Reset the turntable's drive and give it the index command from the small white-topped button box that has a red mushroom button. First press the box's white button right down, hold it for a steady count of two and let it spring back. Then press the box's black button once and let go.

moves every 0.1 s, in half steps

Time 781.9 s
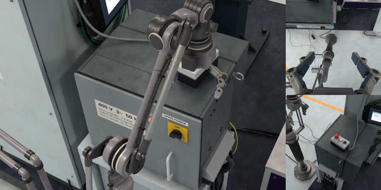C547 R518697436500600500587500450106

R500500500500500500479
R502502512502500498500
R506506533505500497460
R508512560509500495500
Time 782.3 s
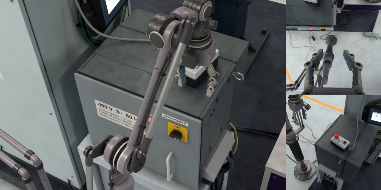C547 R519698441502600502587500450063

R511516580513500494476
R513520597513500492500
R516524605516500490468
R515526609517500490500
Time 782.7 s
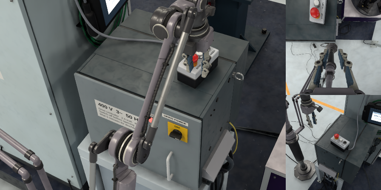C547 R522702462508599513587500450022

R515528609517500490469
R516528607517500490500
R517530609517500490500
R516534607517500490500
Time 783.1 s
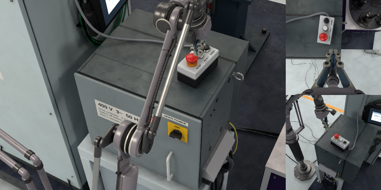C547 R525709486515596525587500450000

R516538605517500490500
R513538595516500490500
R511536580513500492500
R508530560511500493500
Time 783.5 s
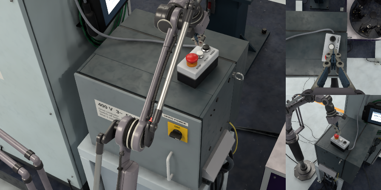C547 R527717505521591535587500450000

R508522542509500495500
R505514523
hold
R500500500502500500500
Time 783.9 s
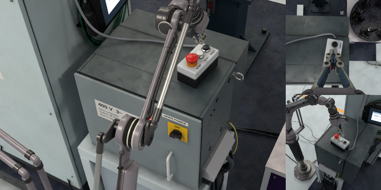C547 R528720510522590538587500450000

hold
R500500500
R500512500
R500528502
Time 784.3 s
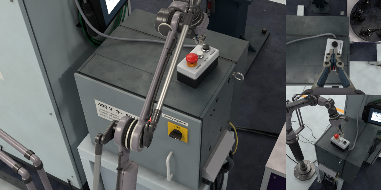C547 R528721510522590538587500450000

R500536502
R500538500
R500532500
R500524500
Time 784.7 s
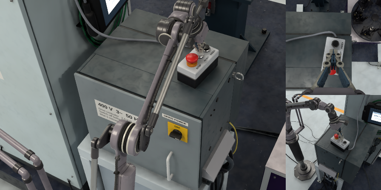C547 R528729510522590538587500450000

R500518500
R500516500
R500512500
hold
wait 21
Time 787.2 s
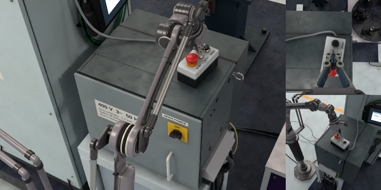C547 R528730510522589539587500450000

R500494500
R502480500
R509474509
R516478518
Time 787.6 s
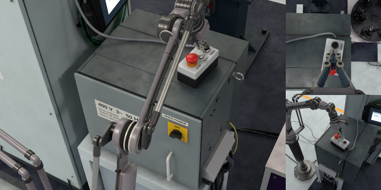C547 R529726511522590538587500450000

R521490525
R524500530
R521510525
R512518516
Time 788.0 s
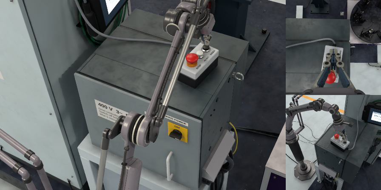C547 R533727517522590538587500450000

R505520507
R502518502
R500516500
R500516500
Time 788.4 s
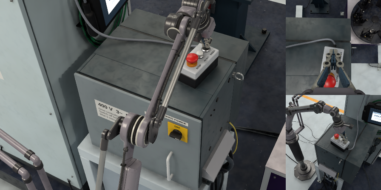C547 R533730517522590539587500450000

hold
hold
hold
R500488502
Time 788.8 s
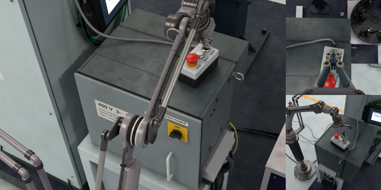C547 R533730517522590539587500450000

R498466498
R491448481
R479438459500500500535
R472436442
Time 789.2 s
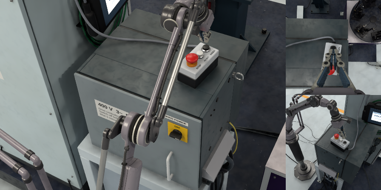C547 R531718511522590538587500450009

R465436431500500500540
R462438424500500500540
R462444426500500500540
R471460446500500500540
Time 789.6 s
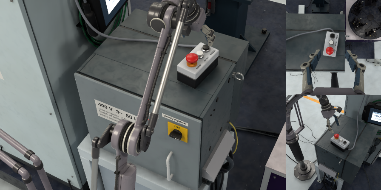C547 R523706495522590538587500450088

R482478467500500500530
R492490485
hold
hold
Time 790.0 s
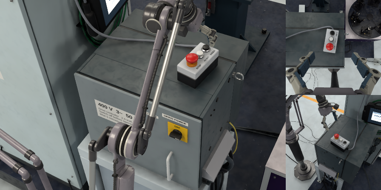C547 R521704492522590538587500450106

hold
hold
hold
hold
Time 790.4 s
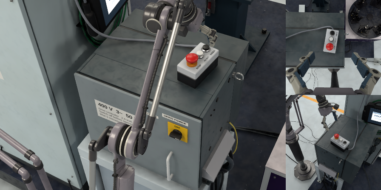C547 R521704493522590538587500450106

hold
hold
hold
hold
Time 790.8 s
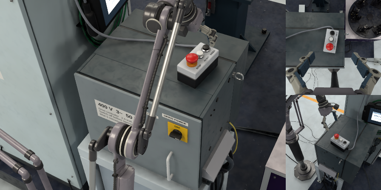C547 R522704493522590538587500450106

hold
hold
hold
hold
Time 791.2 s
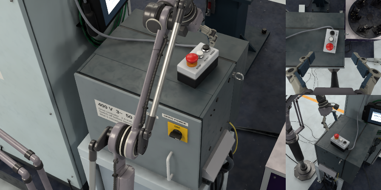C547 R522704493522590538587500450106

hold
hold
hold
hold
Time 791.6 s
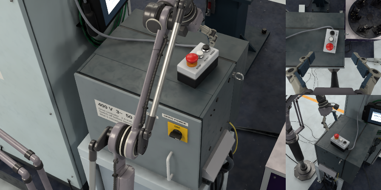C547 R522704493522590538587500450106

done
